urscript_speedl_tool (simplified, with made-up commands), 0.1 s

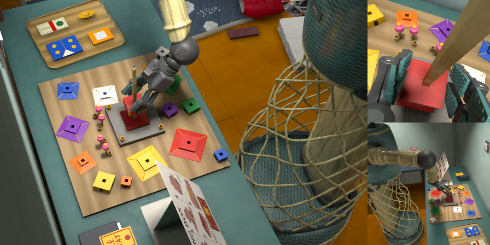R -63 1343 965, -63 73 -27, -38 1 92, 57. Camera 1478, 6 83 55, 100 -7 0

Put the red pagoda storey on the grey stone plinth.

speedl(in_tool([-0.107, 0.003, 0.108, 0.00, 0.00, 0.00]), a=5)
rq_move(132)
